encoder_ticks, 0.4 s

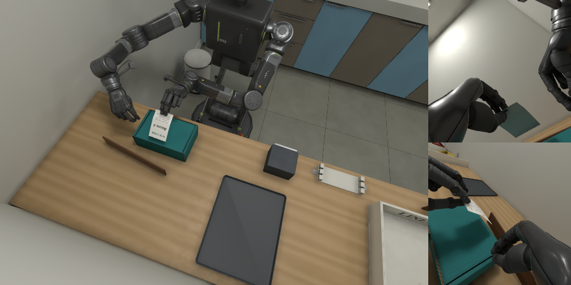R joints 80 36 -53 61 95 -69 -20, 650 -204 986, -3 30 -95, 76 62 17, 0, tips 15 41 124, 23 50 125, 6 50 125, -10 41 61, -21 40 55. L joints 60 0 -70 89 -49 -78 77, 607 -84 1039, 93 6 -37, -37 -3 -93, 0, tips 15 -40 124, 24 -51 125, 6 -51 125, -10 -43 56, -22 -42 51. Torso joints 248. Base. Camera 1041 267 1772, -47 -14 -87, -39 92 7
2961,2462,1441,2744,3128,1268,1826,0,15,41,124,23,50,125,6,50,125,-10,41,61,-21,40,55,2735,2047,1246,3062,1493,1157,2923,0,15,-40,124,24,-51,125,6,-51,125,-10,-43,56,-22,-42,51,248,0,0,2048

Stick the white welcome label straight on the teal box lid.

2959,2439,1433,2756,3107,1286,1857,0,15,45,123,23,48,124,6,48,124,-10,41,61,-21,40,55,2696,2049,1228,3053,1448,1145,2963,0,14,-52,119,22,-45,122,5,-45,122,-10,-42,56,-21,-41,51,248,0,0,2048
